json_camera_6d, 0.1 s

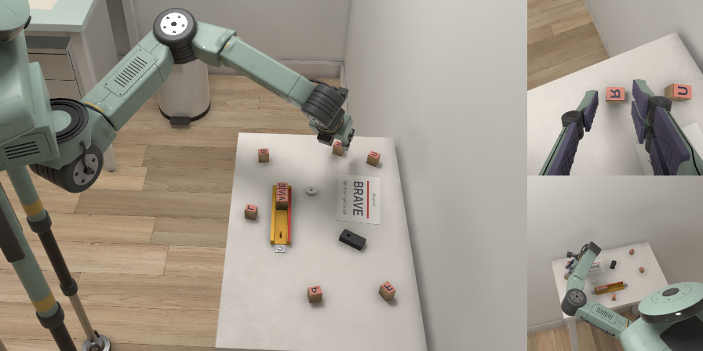R 183 -93 1452, 25 21 95, 90 32 -30, 38. Base. Camera 1052, 0 -69 -72
{"arm": {"position": [0.183, -0.093, 1.452], "rotation": [0.368, -0.924, 0.107, 0.897, 0.322, -0.304], "gripper": 0.038}, "base": [0.000, 0.000, 0.000]}

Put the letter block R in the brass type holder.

{"arm": {"position": [0.184, -0.091, 1.458], "rotation": [0.368, -0.924, 0.107, 0.897, 0.322, -0.304], "gripper": 0.038}, "base": [0.000, 0.000, 0.000]}
